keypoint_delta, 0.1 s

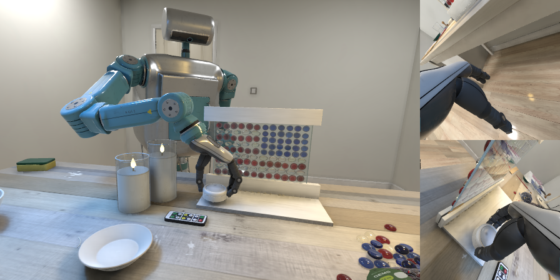R 19 207 497, -5 100 1, 99 5 -10, 54, tips 15 12 124, 22 80 126, 4 82 125. L 121 355 835, 0 100 0, -57 0 82, 96, tips 15 12 123, 21 -106 124, 4 -106 125. Camera 1007, 0 17 99, 100 -2 0

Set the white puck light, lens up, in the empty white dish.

R500478500514501499484500502t501515498i499490499m500493499 L500500500
